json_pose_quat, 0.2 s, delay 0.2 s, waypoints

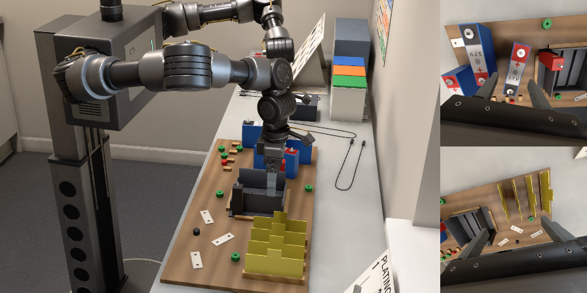R 581 -221 241, 0 0 -100, 10 -100 0, 110. L 518 189 162, 0 0 -100, -19 -98 0, 62. Base. Camera 798 -1446 1009, -25 84 -48, 96 28 -1
{"right": {"position": [0.581, -0.221, 0.241], "rotation": [0.001, 0.999, 0.048, 0.001], "gripper": 0.110}, "left": {"position": [0.518, 0.189, 0.162], "rotation": [0.001, -0.995, 0.097, -0.001], "gripper": 0.062}, "base": [0.000, 0.000, 0.000]}

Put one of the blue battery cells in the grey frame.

{"right": {"position": [0.580, -0.222, 0.241], "rotation": [0.000, 0.999, 0.049, -0.001]}, "left": {"position": [0.516, 0.188, 0.147], "rotation": [0.002, -0.995, 0.100, 0.000]}}
